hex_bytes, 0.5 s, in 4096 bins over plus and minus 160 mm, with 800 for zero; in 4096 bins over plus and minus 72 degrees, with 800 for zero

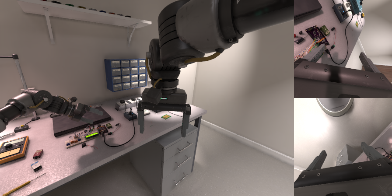R 45 209 311, 0 100 0, -99 0 15, 110. L -293 338 625, 73 55 41, 68 -64 -35, 110. Camera 1219, 0 33 94, 100 0 0

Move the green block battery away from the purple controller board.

8007FF80080080080000098C87F8228F6786B06000
